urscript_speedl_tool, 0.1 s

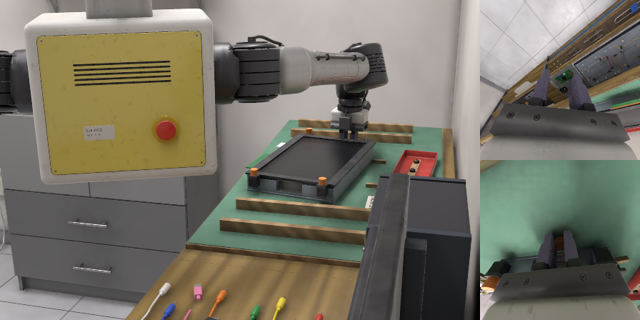R 299 554 1814, 0 100 0, 91 0 -42, 16. L -227 469 1601, 0 100 0, 91 0 42, 34. Base. Camera 586, -1 31 95, 100 2 0

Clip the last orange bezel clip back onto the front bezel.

speedl(in_tool([-0.015, 0.032, -0.128, 0.00, 0.00, 0.00]), a=5) # right
rq_move(234) # right
speedl(in_tool([0.000, 0.000, 0.000, 0.00, 0.00, 0.00]), a=5) # left
rq_move(163) # left
set_base([0.000, 0.000, 0.00])
